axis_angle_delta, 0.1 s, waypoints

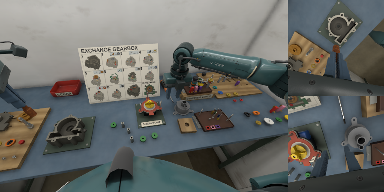R 471 -206 974, -1 1 -100, 1 -100 -1, 38. L 391 328 1101, 1 0 -100, -91 -42 -1, 5. Base. Head -9 45. Camera 110 -12 1355, 70 -11 -70, -15 -99 0

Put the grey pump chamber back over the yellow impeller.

right position: -0.2 -6.3 -2.0; rotation: -0.99 0.01 -0.12 0.6
left position: 0.0 0.0 0.0; rotation: -0.98 -0.12 -0.16 0.9; gripper: 0.0
base: 0.0 0.0 0.0
head: -0.2 0.0
